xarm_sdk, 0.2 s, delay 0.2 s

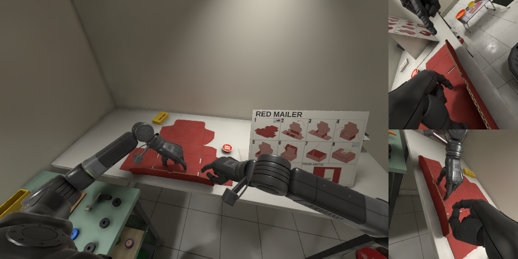R 367 68 924, 0 11 -99, 54 83 10, 0, tips 32 78 95, 29 110 122, 5 40 64, -10 38 59, -22 38 55. L 421 267 843, 9 2 -100, -21 98 0, 50, tips 15 -3 124, 15 -91 126, 6 -43 75, -10 -40 66, -21 -39 60. Base. Head 22 38. Camera 93 34 1390, 70 30 -65, 38 -93 -2
right.set_servo_cartesian([366.9, 68.2, 924.3, 174.4, -3.4, 147.2])
right.set_gripper_position(0)
right.move_thumb(32.4, 77.9, 94.8)
right.move_index(28.7, 110.0, 121.8)
right.move_middle(5.4, 39.9, 63.6)
right.move_ring(-9.8, 37.9, 58.8)
right.move_little(-21.6, 37.9, 54.7)
left.set_servo_cartesian([421.0, 267.0, 843.2, -179.9, 5.1, -168.0])
left.set_gripper_position(438)
left.move_thumb(14.7, -2.8, 124.5)
left.move_index(14.9, -91.3, 125.9)
left.move_middle(6.3, -43.3, 74.5)
left.move_ring(-9.7, -40.4, 66.3)
left.move_little(-20.9, -39.2, 59.7)
base.move(0.0, 0.0, 0.0)
head.move(22.1, 37.9)

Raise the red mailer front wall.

right.set_servo_cartesian([371.5, 66.5, 935.9, 178.4, -6.2, 143.2])
right.move_thumb(32.3, 78.1, 94.7)
right.move_index(28.8, 109.9, 121.9)
right.move_middle(5.4, 39.9, 63.5)
right.move_ring(-9.9, 38.1, 58.8)
right.move_little(-21.5, 37.9, 55.0)
left.set_servo_cartesian([406.8, 252.0, 842.3, -179.9, -0.8, -168.0])
left.set_gripper_position(551)
left.move_thumb(14.6, 6.4, 124.5)
left.move_index(14.8, -100.2, 125.4)
left.move_middle(6.4, -43.3, 74.0)
left.move_ring(-9.7, -39.8, 65.9)
left.move_little(-21.0, -39.2, 59.2)
base.move(0.0, -0.1, 0.0)
